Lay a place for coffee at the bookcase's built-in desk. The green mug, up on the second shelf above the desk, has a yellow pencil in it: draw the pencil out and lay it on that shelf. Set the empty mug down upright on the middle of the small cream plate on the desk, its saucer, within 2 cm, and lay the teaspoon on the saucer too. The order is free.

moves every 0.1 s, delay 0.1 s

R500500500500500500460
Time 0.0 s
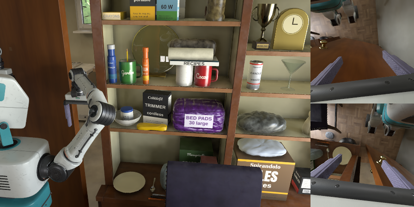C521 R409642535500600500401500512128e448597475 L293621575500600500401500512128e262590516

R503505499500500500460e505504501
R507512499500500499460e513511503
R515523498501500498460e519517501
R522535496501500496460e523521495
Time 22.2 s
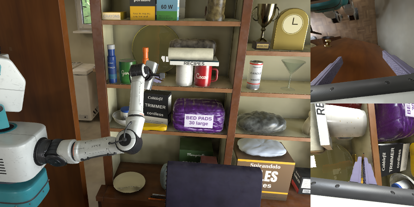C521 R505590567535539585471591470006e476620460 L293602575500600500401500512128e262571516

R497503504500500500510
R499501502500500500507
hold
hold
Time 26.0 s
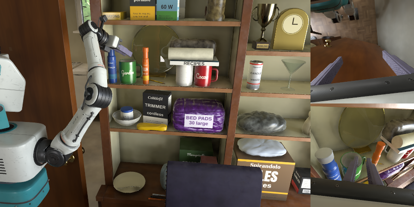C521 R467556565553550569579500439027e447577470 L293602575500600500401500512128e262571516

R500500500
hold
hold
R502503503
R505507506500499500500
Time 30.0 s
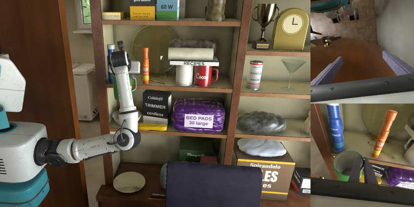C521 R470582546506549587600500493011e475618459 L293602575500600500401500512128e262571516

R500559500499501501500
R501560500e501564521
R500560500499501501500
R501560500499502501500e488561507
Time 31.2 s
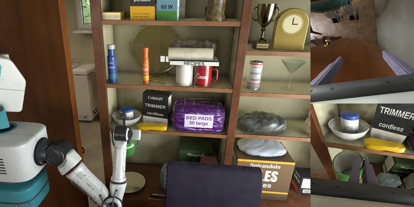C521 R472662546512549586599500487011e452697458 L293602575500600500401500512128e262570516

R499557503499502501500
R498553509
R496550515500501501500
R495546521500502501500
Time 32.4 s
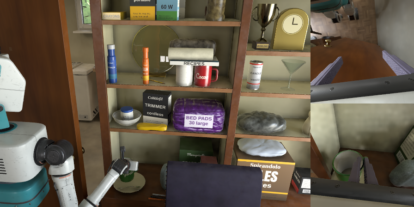C521 R468715564516550585598500481011e412715456 L293602575500600500401500512128e262570516

hold
hold
hold
R500502503501500501500
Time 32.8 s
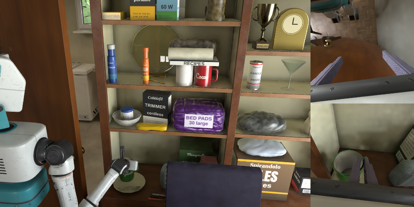C521 R468715564517550585598500480011e411715457 L293602575500600500401500512128e262570516

R501506507
R502511512
R503516515500499500500
R503519513
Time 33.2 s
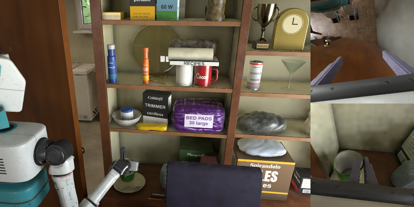C521 R469720569517550585598500481011e411716460 L293602575500600500401500512128e262570516

R502519509
R500518504
R499515501
R499511499
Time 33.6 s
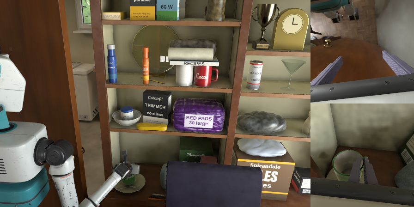C521 R469728571516550585598500481011e411716460 L293602575500600500401500512128e262570516

R500508499
R500505500
R500502500501500501500
hold
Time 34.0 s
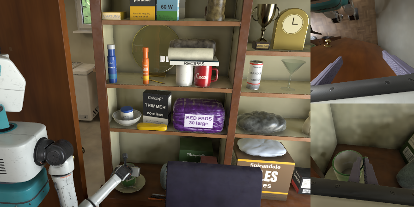C521 R469731571516550585598500481011e410716460 L293602575500600500401500512128e262570516

hold
hold
R500501500500500500516
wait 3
R499501500
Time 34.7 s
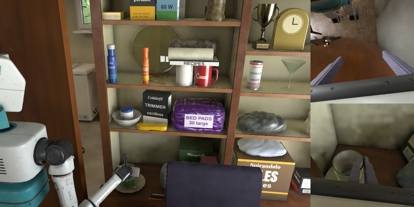C521 R469731571516550585598501481021e410716460 L293602575500600500401500512128e262570516

hold
R500498499
R500495497
R499489494500500500540e498500499
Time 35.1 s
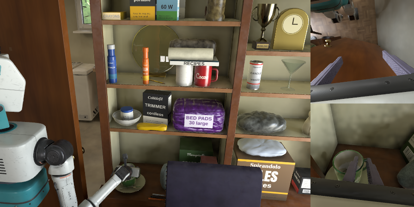C521 R469731571516550585598501481027e410716459 L293602575500600500401500512128e262570516

R498483490500500500540
R497478485500500500540
R496474478500500500540
R495471471500500500527
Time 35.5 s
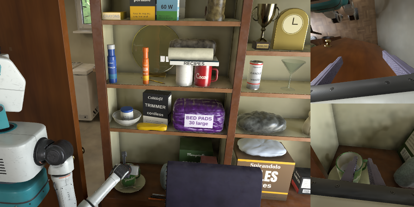C521 R468722565516550585598501481054e409715455 L293602575500600500401500512128e262570516

R494470465
R493471463
R493473464
R494478470e496493481
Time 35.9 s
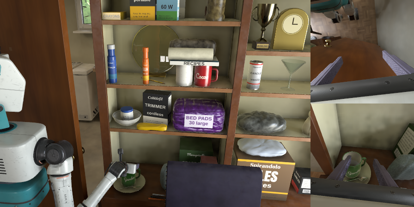C521 R465709550516550585598500481070e409711443 L293602575500600500401500512128e262570516

R496485479
R498492489
R499497496
hold
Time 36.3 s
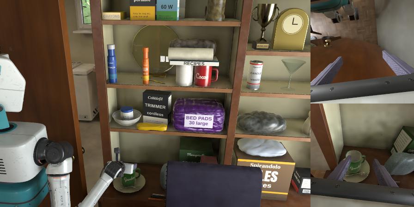C521 R464704542516550585598501481070e407710440 L293602575500600500401500512128e262570516

hold
hold
hold
hold
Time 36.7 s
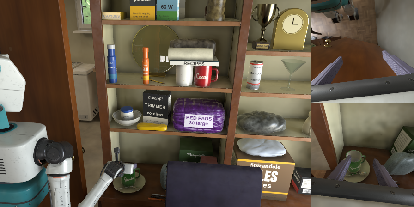C521 R464704542516550585598501481070e407710440 L293602575500600500401500512128e262570516

hold
hold
hold
hold
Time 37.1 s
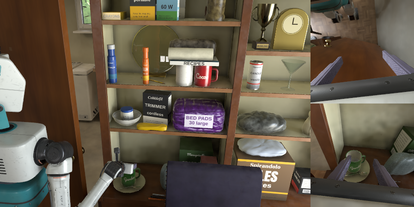C521 R464704542516550585598501481070e407710440 L293602575500600500401500512128e262570516

done
